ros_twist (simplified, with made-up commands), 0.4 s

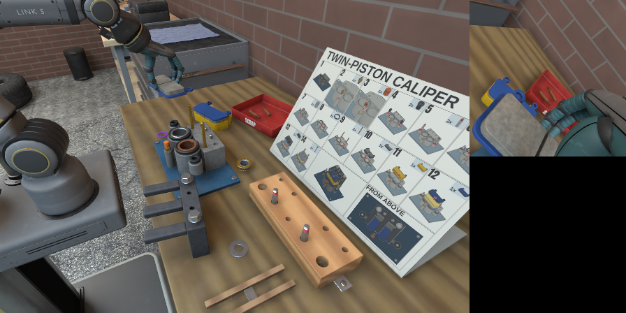R 374 50 194, 0 0 -100, 98 21 0, 41, tips 13 10 105, 19 63 106, 5 63 106. Base. Camera 252 -620 457, 33 72 -62, 90 -44 -3

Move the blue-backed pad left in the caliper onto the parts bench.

twist: {linear: {x: 0.007, y: 0.165, z: -0.117}, angular: {x: -0.01, y: -0.01, z: 0.36}}
gripper: {position: 0.026}
thumb: {thumb_x: 0.000, thumb_y: 0.000, thumb_z: 0.000}
index: {index_x: 0.000, index_y: 0.000, index_z: 0.000}
middle: {middle_x: 0.000, middle_y: 0.000, middle_z: 0.000}
cmd_vel: {linear: {x: 0.000, y: 0.000}, angular: {z: 0.000}}
